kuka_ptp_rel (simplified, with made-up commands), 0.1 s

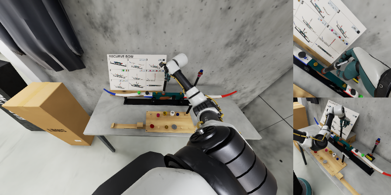R joints 22 51 92 34 -81 28, 495 -554 286, 0 1 -100, 87 -48 0, 28, tips 15 25 125, 23 65 125, 6 69 125, -10 40 66, -21 39 59. Torso joints 442. Base. Head -34 47. Camera 57 -52 756, 56 -38 -73, -57 -82 0

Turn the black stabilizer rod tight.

PTP_REL {A1 0.31, A2 -1.31, A3 0.82, A4 -1.52, A5 -0.71, A6 -0.29}
GRIP(29.0)
SET_index({index_x 1.2, index_y 3.4, index_z 1.1})
